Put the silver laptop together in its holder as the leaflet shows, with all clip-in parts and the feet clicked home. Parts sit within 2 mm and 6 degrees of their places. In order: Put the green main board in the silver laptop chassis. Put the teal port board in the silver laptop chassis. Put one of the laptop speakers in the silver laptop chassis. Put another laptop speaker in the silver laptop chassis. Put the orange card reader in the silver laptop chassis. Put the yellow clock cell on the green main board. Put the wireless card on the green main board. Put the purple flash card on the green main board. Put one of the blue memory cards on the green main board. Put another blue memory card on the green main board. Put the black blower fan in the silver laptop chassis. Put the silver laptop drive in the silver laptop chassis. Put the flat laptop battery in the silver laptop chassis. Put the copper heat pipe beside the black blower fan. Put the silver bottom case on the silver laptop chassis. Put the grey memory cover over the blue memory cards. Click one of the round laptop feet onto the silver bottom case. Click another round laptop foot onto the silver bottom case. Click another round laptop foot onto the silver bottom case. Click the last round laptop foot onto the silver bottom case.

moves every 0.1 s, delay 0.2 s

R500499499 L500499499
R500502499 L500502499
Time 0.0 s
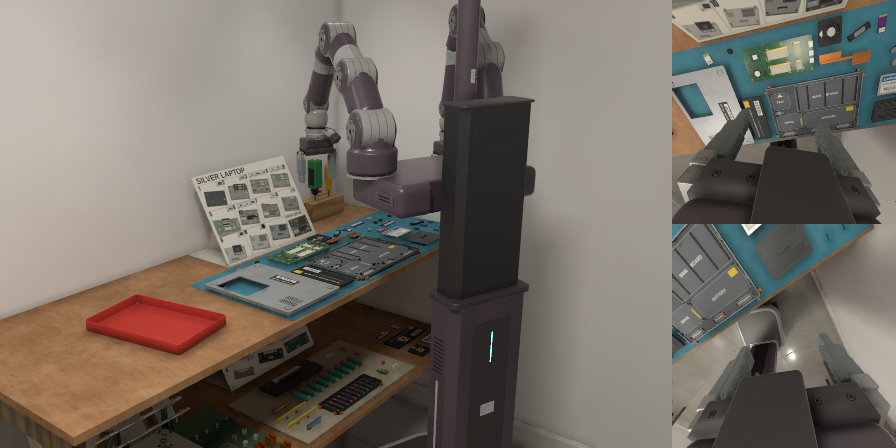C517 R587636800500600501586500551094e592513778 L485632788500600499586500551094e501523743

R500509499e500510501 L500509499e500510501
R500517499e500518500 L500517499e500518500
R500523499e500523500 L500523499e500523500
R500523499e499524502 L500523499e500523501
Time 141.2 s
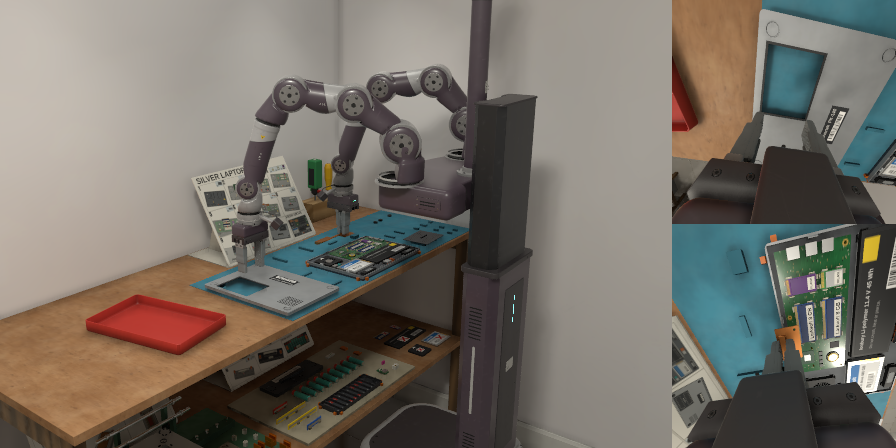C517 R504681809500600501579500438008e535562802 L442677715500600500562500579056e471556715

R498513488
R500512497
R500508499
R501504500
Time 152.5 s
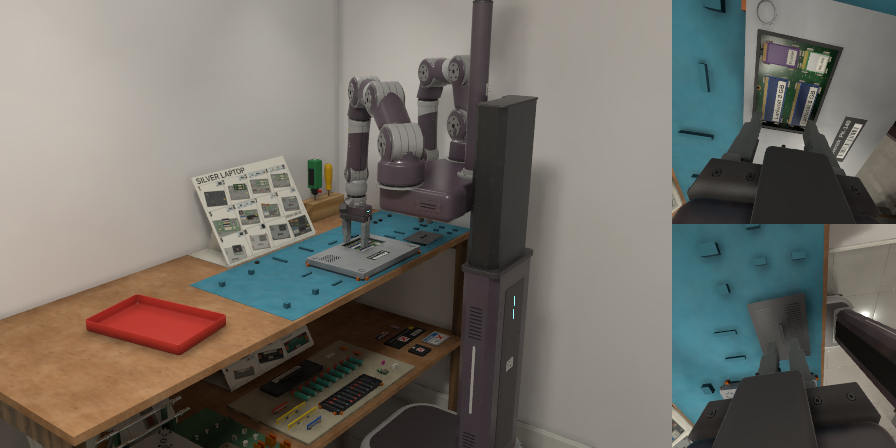C517 R575681836500600499582499443018e578553829 L515687800500600500579500439060e521563782

R499520500 L448485485500495500500
R499516500 L440494483500494500500
R499511499 L440498483499494500500
L440499483499494501500
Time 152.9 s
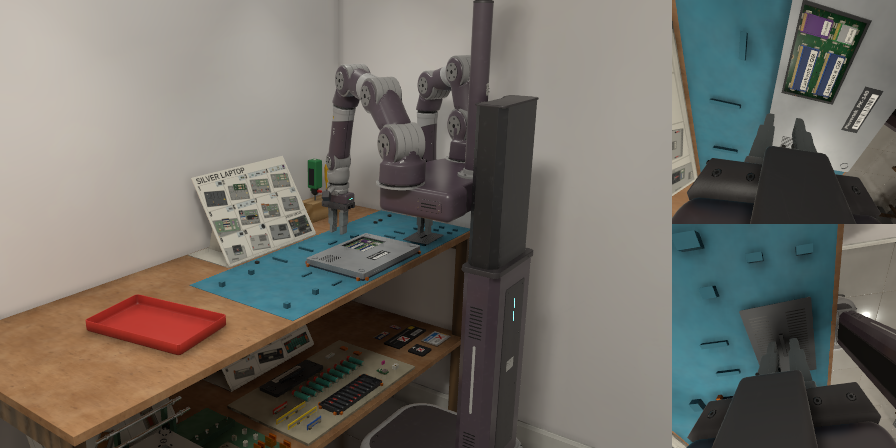C517 R574691837500600499582499443018e578563830 L498677795500600500582500443028e512554775

L439499483500494501500
R501499499 L440500483500495501500
L440500483500495501500
L439499483500494501500
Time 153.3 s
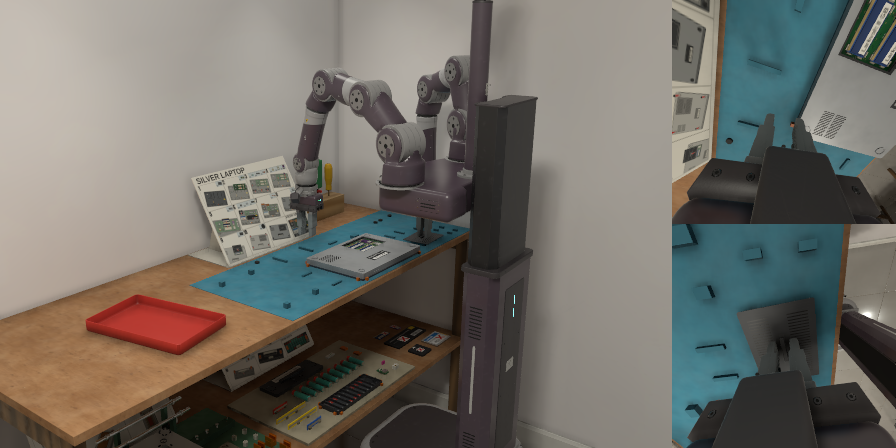C517 R574693837500600500582500443018e578566829 L474677789501600500587499450028e497556767

L440499483500494501500
L446499484499495501500
L455499487499496501500
L468499490500497501500
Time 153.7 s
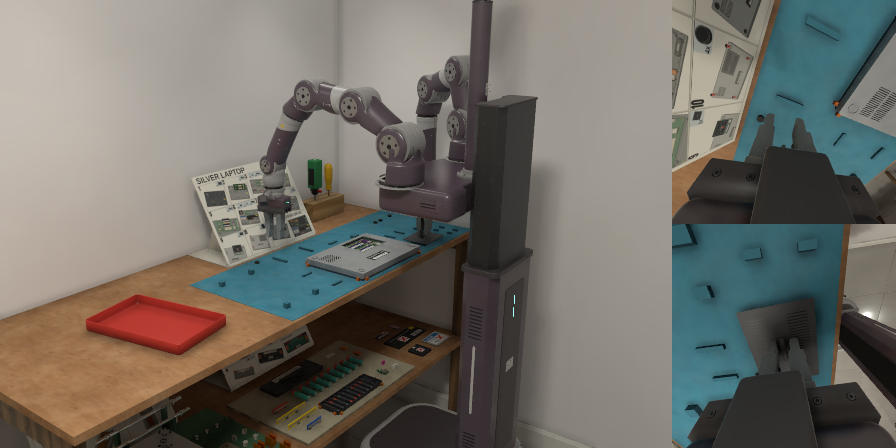C517 R574693837500600500582500443018e578566829 L450677782501600500590499457028e484562758

L480499494500498501500
L491499497
L497500498500499501500
hold
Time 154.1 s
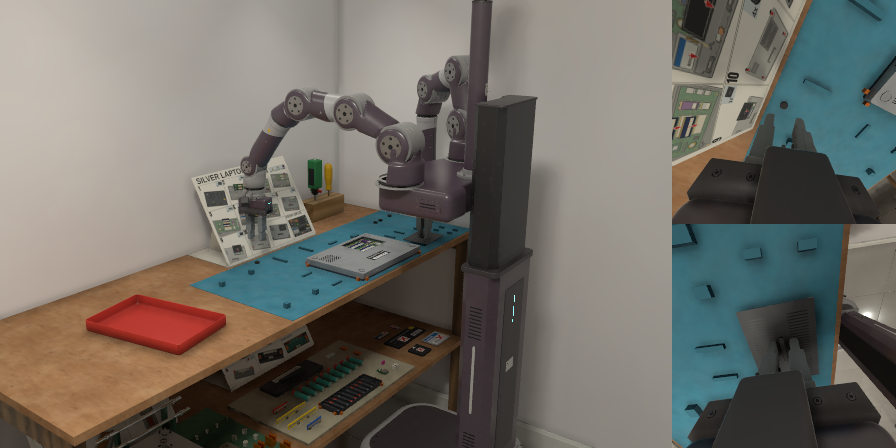C517 R574693836500600500582500443018e578566829 L438677779501600500592499460028e478568754

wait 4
R500499499 L500499499
hold
hold
hold
R500500500500499500500
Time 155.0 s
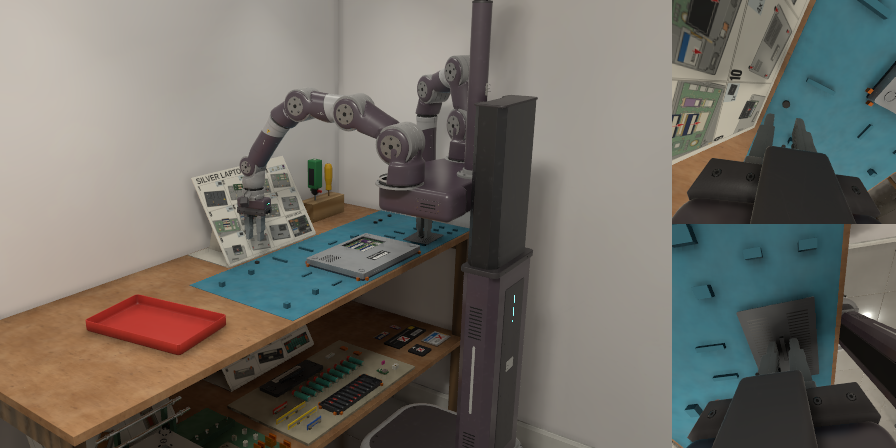C517 R574693836500600500582500443018e578566829 L437677779500600500592500461028e478568754

hold
hold
hold
R501500499501500500482
hold
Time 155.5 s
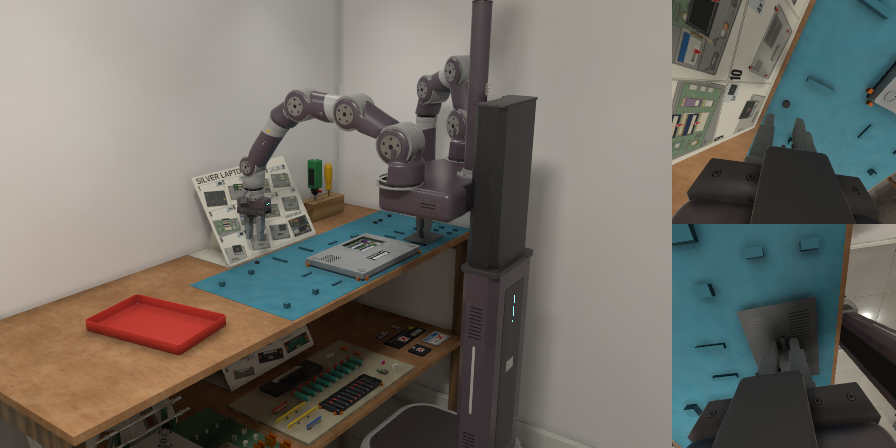C517 R574693837500600500583500444018e578566829 L437677779500600500592500461028e478568754

hold
hold
R500494500
R500484500
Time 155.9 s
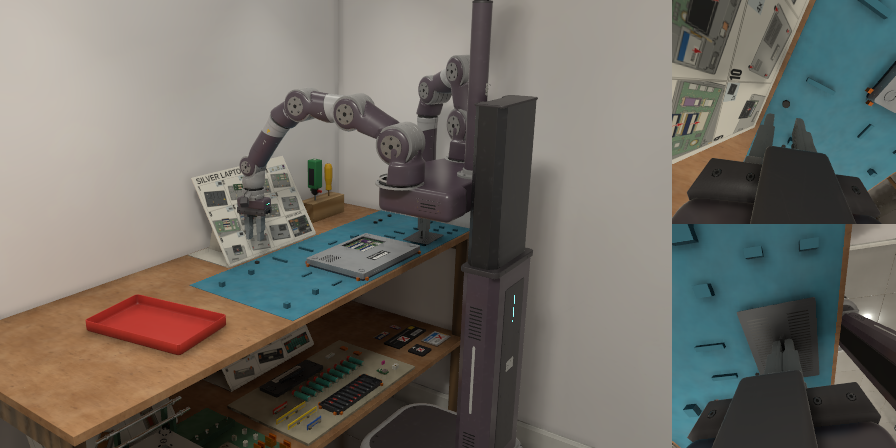C517 R574693836500600500583500444005e579567827 L437677779500600500592500461028e478568754

R492476496
R478472487500501500500 L501499499
R462476480
R452487475499501500500
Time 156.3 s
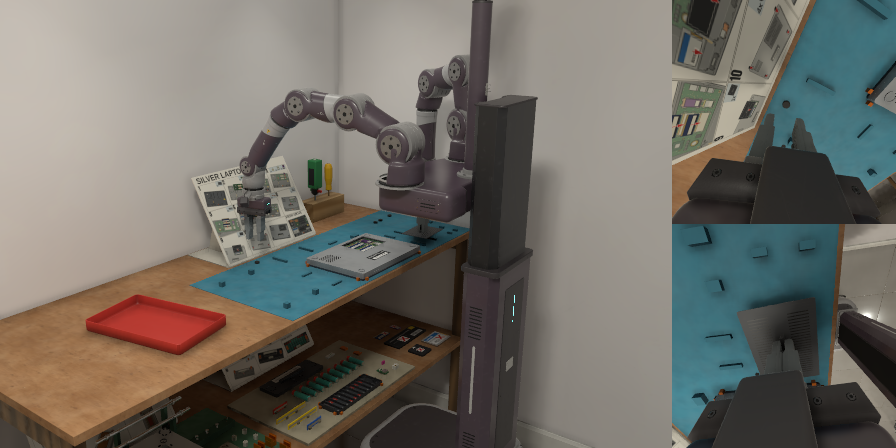C517 R572686835500600501582500443005e578561826 L437677779500600500592500461028e478568754

R446497471499502500500
R443500470499502501500
R444500470499502501500e455501482 Le500502500
R444500470499502501500
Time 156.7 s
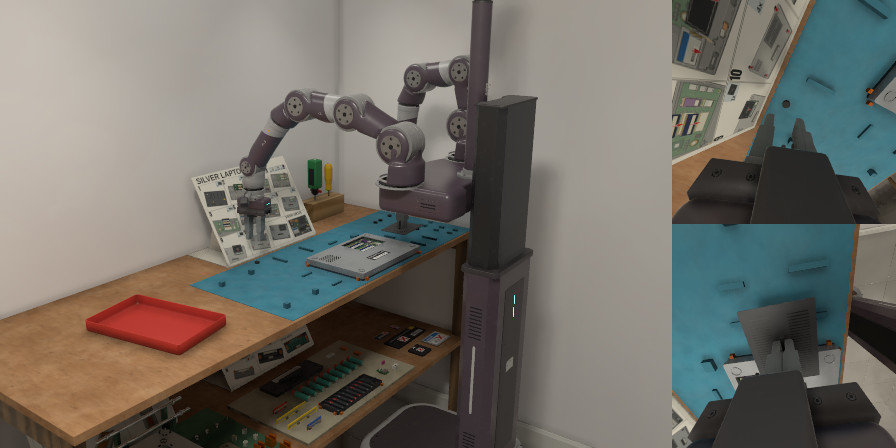C517 R551681825501600501581499441005e566556816 L437677779500600500592500461028e478568754

R446501471500502501500
R452502474
R465504481499501501500
R481509489499501501500
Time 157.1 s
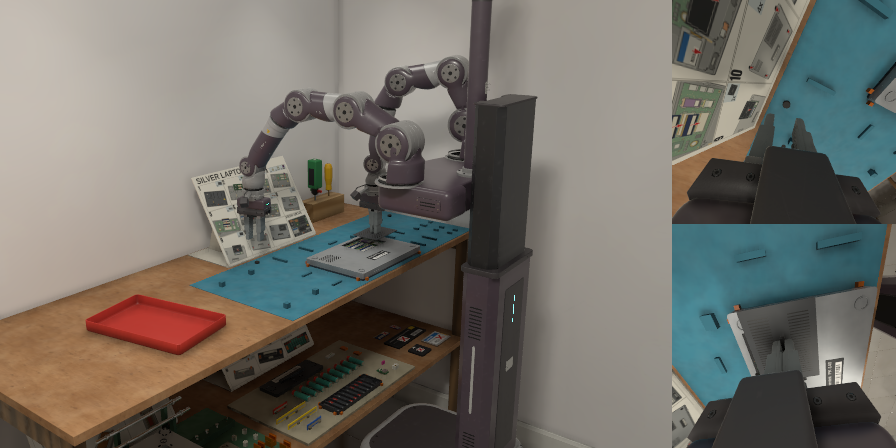C517 R529682814501600501579500439005e551558807 L437677779500600500592500461028e478568754

R493511495
R498509499
R500506500
hold
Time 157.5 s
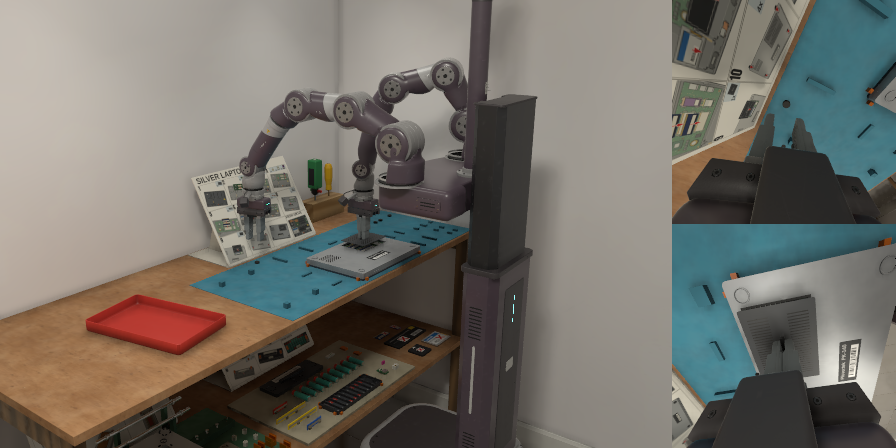C517 R521685809500600500579500438005e545562803 L437677779500600500592500461028e478568754

hold
hold
R501502500
R501505500
R501506500
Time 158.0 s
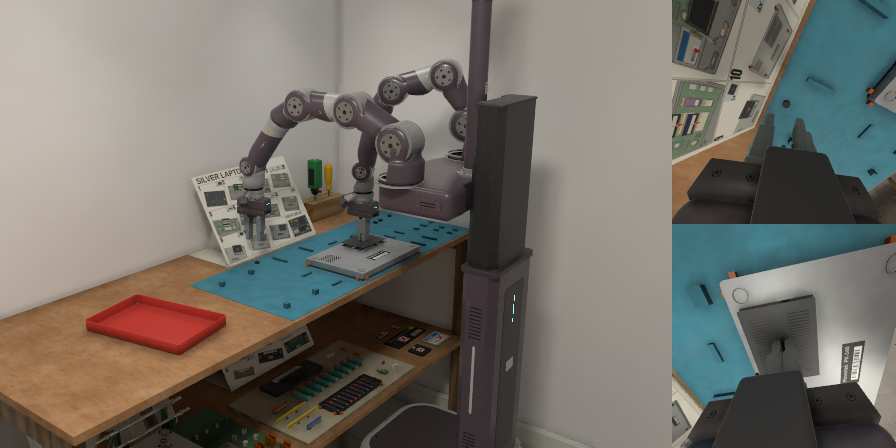C517 R521687809500600500579500438005e544564803 L437677779500600500592500461028e478568754

R501504500
R501503500
R501503500
R501504499
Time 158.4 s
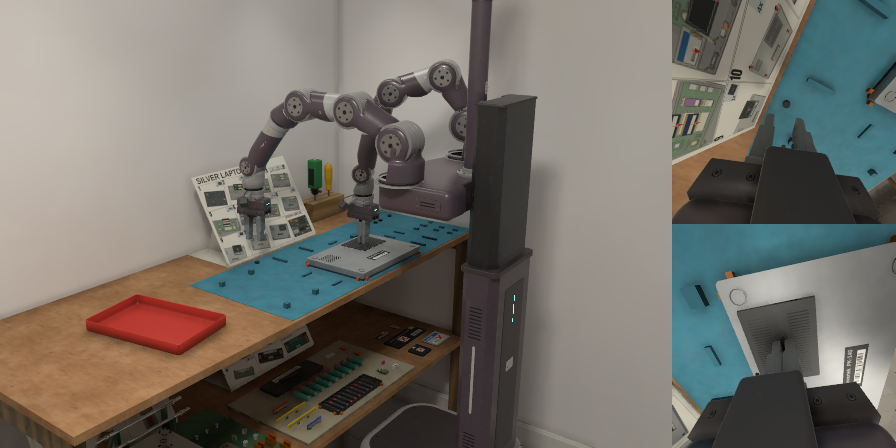C517 R521689809500600500579500439005e544566803 L437677779500600500592500461028e478568754

R501506500
R501508500
R501510500
hold
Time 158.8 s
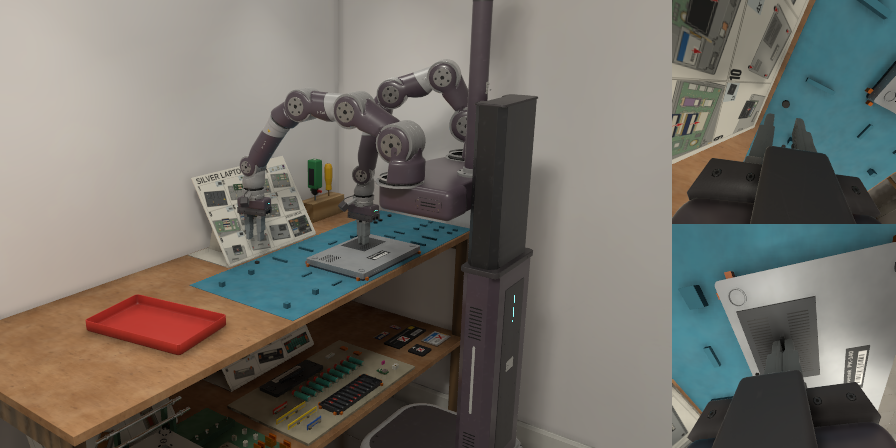C517 R521689809500600500579500439005e543567804 L437677779500600500592500461028e478568754

hold
R501505500
R501501500500500500510
R501500500500500500508
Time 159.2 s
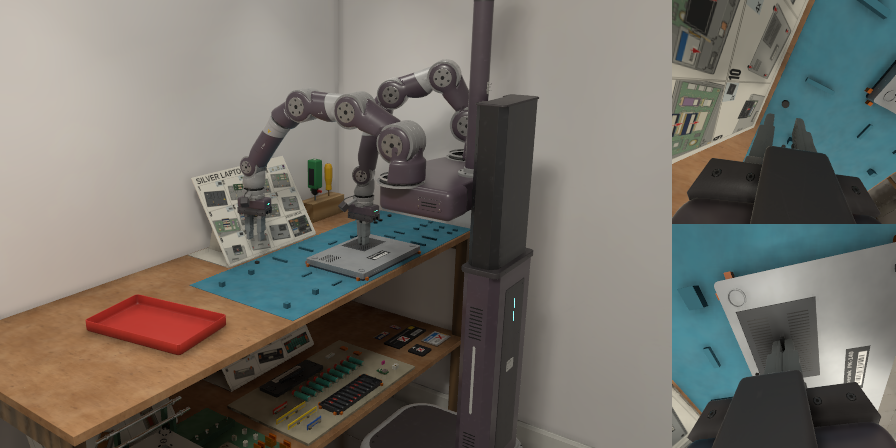C517 R521690809500600500579500439005e543567804 L437677779500600500592500461028e478569754

hold
hold
R502498500 L502500500
R502489500 L502507500
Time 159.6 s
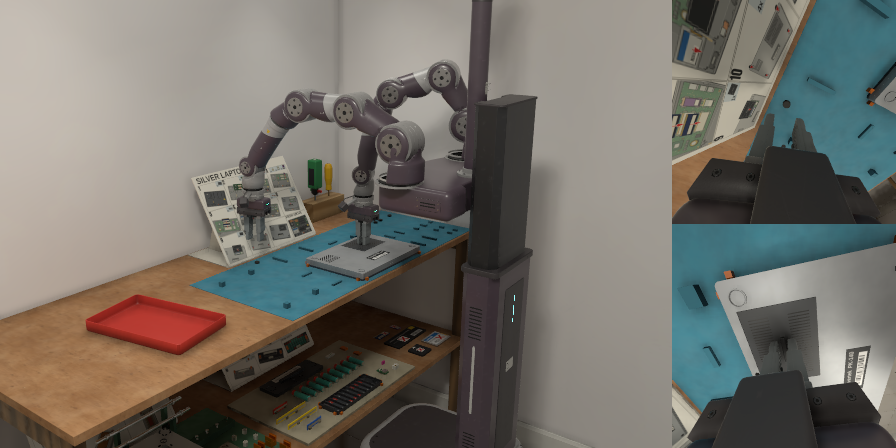C517 R521690809500600500579500439012e544567804 L437677779500600500592500461028e478569754

R502479502500499500500 L502516499
R504471516500495500500 L502524498
R507470532500490500515 L503528498
R510480548500486500500 L503528499
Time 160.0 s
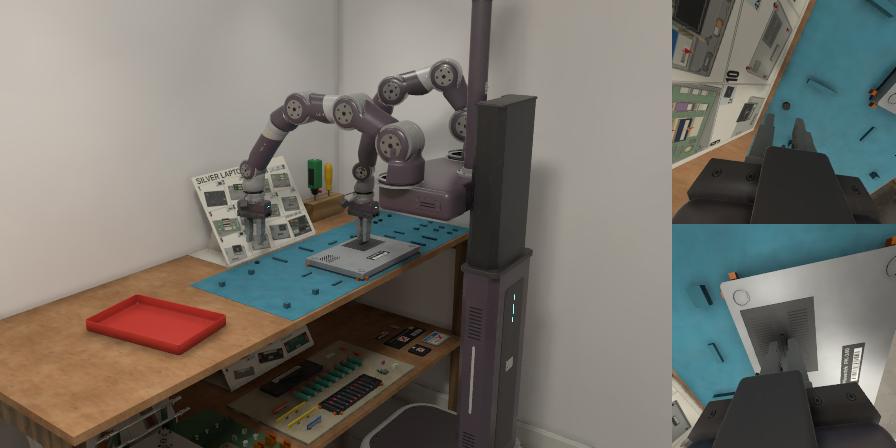C517 R521685810500600500579500439013e545563803 L437680779500600500592500461028e477571754

R513491558500483500500 L502525500
R514498562500481499500 L501520500
R514500564500480499500 L501514500
R513500564501481500500 L501507499
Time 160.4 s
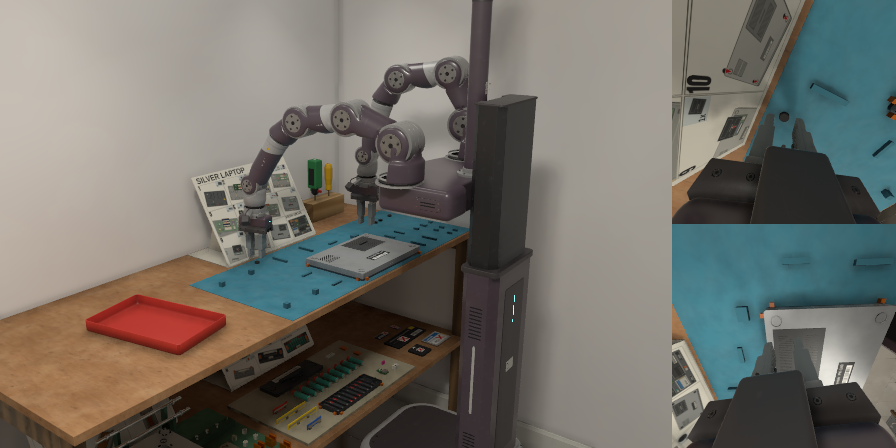C517 R524677828499600500589501455028e551556814 L438692778501600500592499461028e476581755

R514500563501481500500
R514500564501480500500
R514500564501480500500
R513500558501482500500
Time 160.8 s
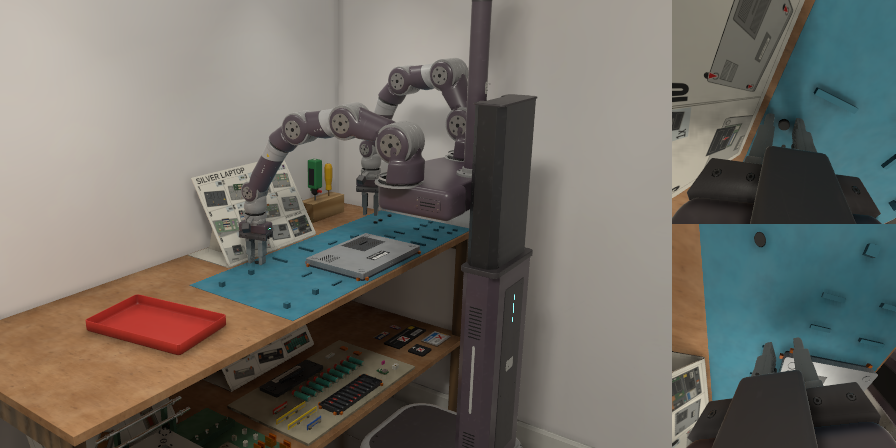C517 R529677854500600499598500480028e556560829 L438696778500600500592500461028e476584755

R512500551501485500500
R508500536501489500500
R505499523501493500500
R503499510
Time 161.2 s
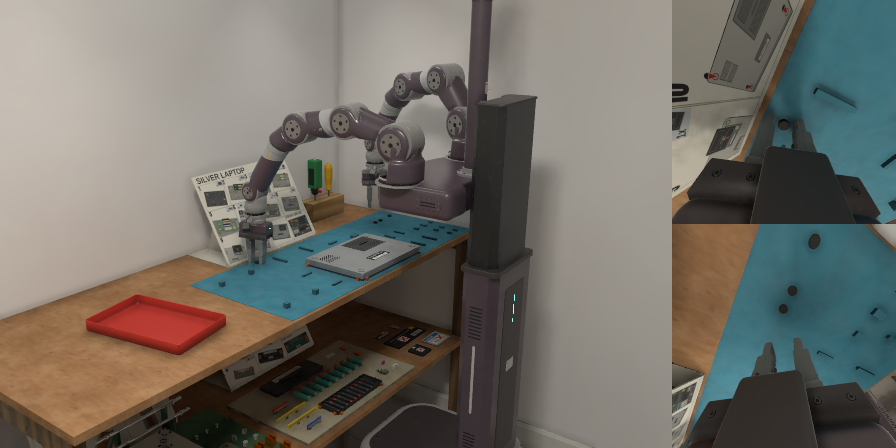C517 R534677878500600499600500506028e561566842 L438696778500600500592500461028e476584755

R502499502501499500500
hold
hold
L501499500500500500472
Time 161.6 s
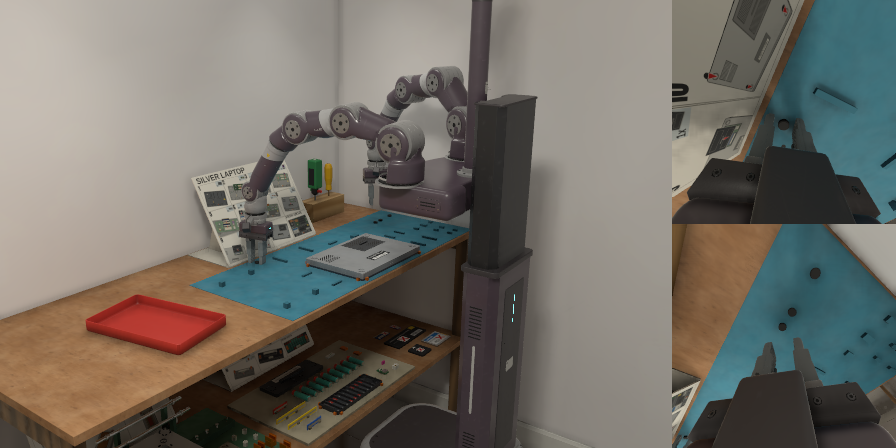C517 R536677884500600500599500512028e562568845 L438696778500600500592500461028e476584755

hold
hold
L500499499
L500493499
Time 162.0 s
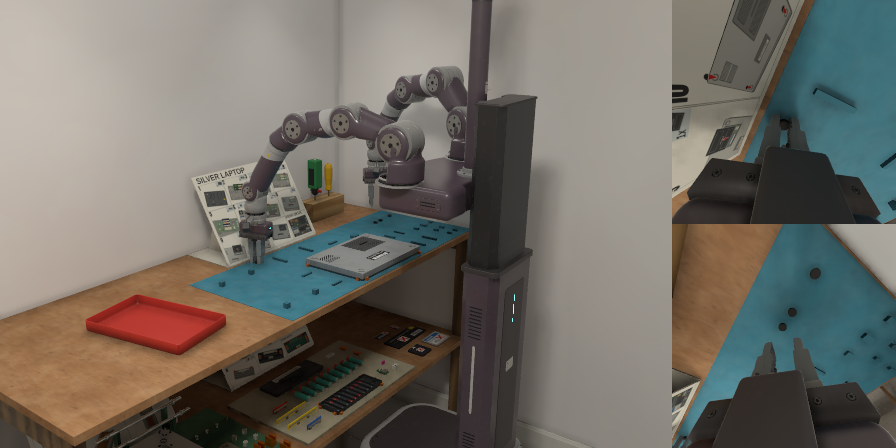C517 R536677884500600500599500512028e562568845 L438696779500600500592500461014e476584755

L500482499
L509471498
L524464497
L542469495
R501499500 L557481494
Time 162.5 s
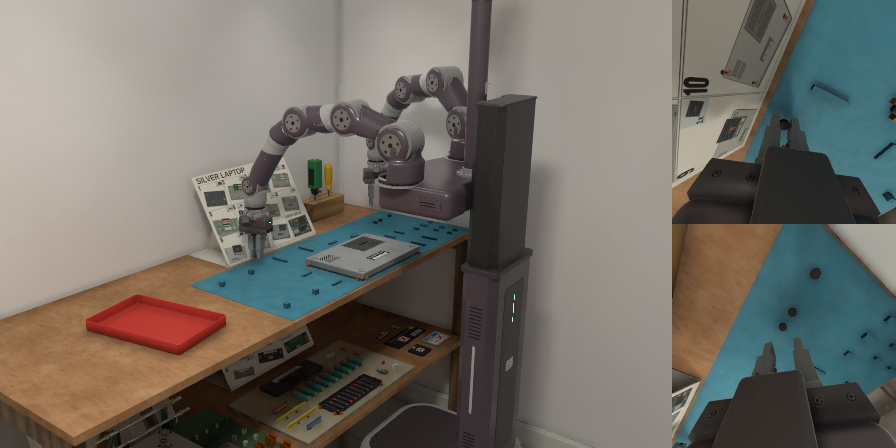C517 R536677884500600500599500512028e562568845 L439690778500600500592500461014e477578755

L565493493
L567499493500500499500
L562502494
L556505494
